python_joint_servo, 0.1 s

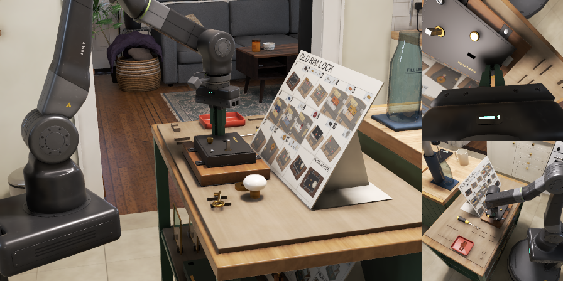R joints 11 25 95 0 59 154, 465 -143 85, 0 0 -100, -28 96 0, 8. Torso joints 365. Base. Camera -429 -1302 542, 57 76 -31, 80 -61 -2
arm.servo_j([0.185, 0.442, 1.665, -0.004, 1.033, 2.680])
arm.gripper.move(0.008)
torso.move(0.365)
base.move(0.000, 0.000, 0.000)

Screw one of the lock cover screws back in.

arm.servo_j([0.187, 0.442, 1.663, -0.004, 1.036, 2.715])
arm.gripper.move(0.023)
